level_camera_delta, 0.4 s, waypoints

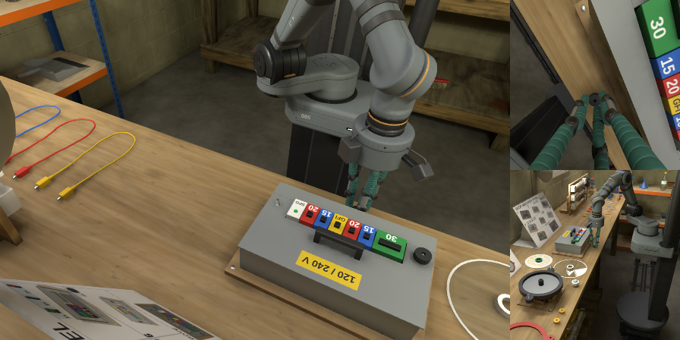R 227 529 491, 0 100 -1, -18 -1 -98, 24. Camera 1401, 2 66 75, 100 -3 0

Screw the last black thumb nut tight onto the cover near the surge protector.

R490420499500479500491
